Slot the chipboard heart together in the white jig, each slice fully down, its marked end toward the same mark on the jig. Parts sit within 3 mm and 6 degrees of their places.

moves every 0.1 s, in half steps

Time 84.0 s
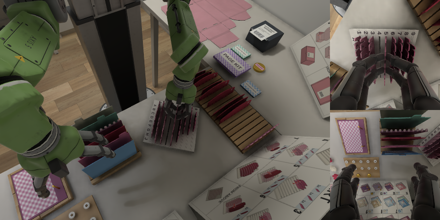C559 R456606276500600500583500556126t518426647i518574647m482574647r482426647e436558349 L517646334496599490598502479000t519507645i518493646m482493647r482507646e513581417

L500496503t500501499i500499499m500499499r500501499
L500494503t500502500i500499499m500499499r500502499
L500492503t500505500i500495499m500495499r500505499
L499490501t500506501i500494500m500493500r500506500
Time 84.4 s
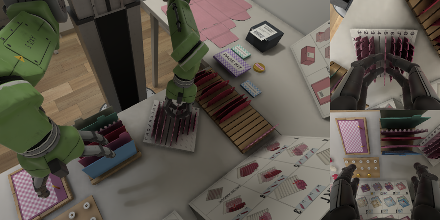C559 R456606276500600500583500556126t518426647i518574647m482574647r482426647e436558349 L517645334496599490598502479003t519510646i518491646m482491646r482510646e513581417

L499486501t500504501i500495501r500505501
L501482501t500499501i500500501m500500501r500500501
L517478500500504500500t500494498i500509497m500511497r500491497
L535476496500506500500t500499500i500501500m500501500r500499500
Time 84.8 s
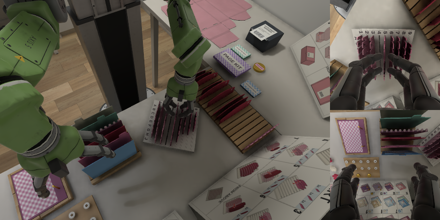C559 R456606276500600500583500556126t518426647i518574647m482574647r482426647e436558349 L518641334496599490598502478007t519512646i518488646m482488646r482512646e513580417

L552480493500510500500t500495498i500507497m500507497r500493497
L568484489500514497500t500487494i500518491m500517491r500482491
L582488486500520497500t500499500i500501500m500502500r500498500
L595490485499528499500t500494497i500509496m500511495r500490496
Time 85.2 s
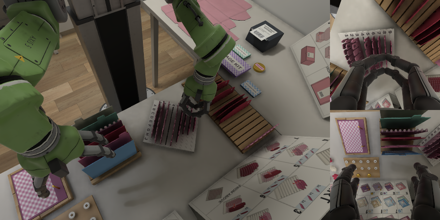C559 R456606276500600500583500556126t518426647i518574647m482574647r482426647e436558349 L532638331495599491595501468000t519507644i518495643m482494644r482506644e516579412

L605492483499534499500t500504502i500494503m500495503r500505503
L612492482500536497500
L615494482500538497500t500504502i500494503m500495502r500505502
L616496481499540499500t500502501
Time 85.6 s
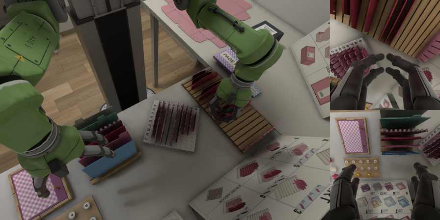C559 R456606276500600500583500556126t518426647i518574647m482574647r482426647e436558349 L556637327493599492583501444004t519510646i518490646m482490646r482510646e525577401

L616502481499540499500
L613504481499538496500
L608506483499532496500
L598506485499526496500
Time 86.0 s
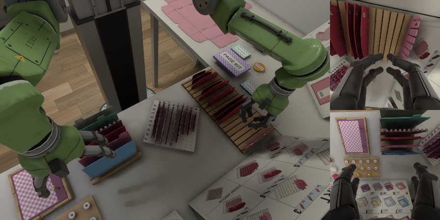C559 R456606276500600500583500556126t518426647i518574647m482574647r482426647e436558349 L580638323491599494564501423006t519511647i518489647m482489646r482511646e540571389

L582506486497520497500
L567506487497514497500
L550510493
L533512496500502497500
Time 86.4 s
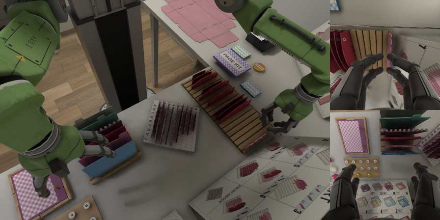C559 R456606276500600500583500556126t518426647i518574647m482574647r482426647e436558349 L596640320491599494555500417006t519511647i518489647m482489646r482511646e551564381

L516510499
L504504499
L499504501
hold
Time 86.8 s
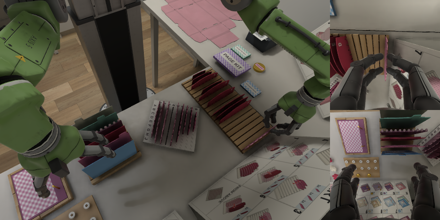C559 R456606276500600500583500556126t518426647i518574647m482574647r482426647e436558349 L598642320491599494555500416006t519511647i518489647m482489646r482511646e553562380

hold
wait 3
L496498501
hold
hold
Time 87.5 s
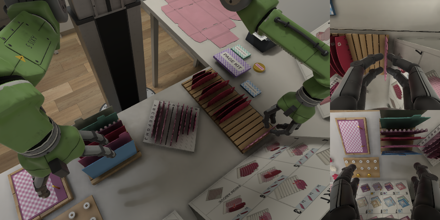C559 R456606276500600500583500556126t518426647i518574647m482574647r482426647e436558349 L598642320492599494555500417006t519511647i518489647m482489646r482511646e553562380

hold
L500504497
L500508492
L499508493
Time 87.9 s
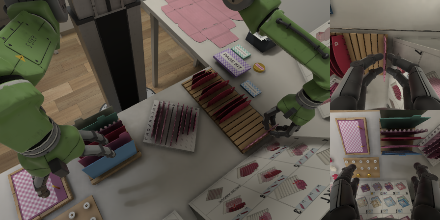C559 R456606276500600500583500556126t518426647i518574647m482574647r482426647e436558349 L598643318491599495555500417006t519511647i518489647m482489646r482511646e554561378

L497510500
L496508504
L494504508
L494502508
